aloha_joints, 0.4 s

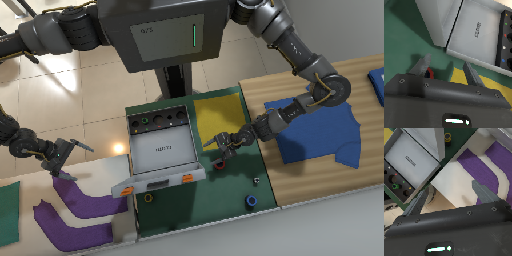R joints 113 86 -124 121 -51 6 -111, 415 -422 204, 29 41 -86, 82 -57 0, 110. L joints 78 37 -125 108 -8 -5 -115, 453 85 65, 11 -70 -70, -99 -15 0, 78. Torso joints 809. Base. Camera 601 -17 1008, -29 5 -96, 20 98 -1
[1.355, 0.638, -2.174, 1.879, -0.142, -0.090, -2.015, 0.71, 1.967, 1.507, -2.170, 2.109, -0.892, 0.112, -1.943, 1.00, 0.809, 0.000, 0.000, 0.000]

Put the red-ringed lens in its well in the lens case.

[1.391, 0.678, -2.173, 1.730, -0.167, 0.116, -2.046, 0.71, 1.968, 1.507, -2.169, 2.108, -0.893, 0.112, -1.943, 1.00, 0.809, 0.000, 0.000, 0.000]
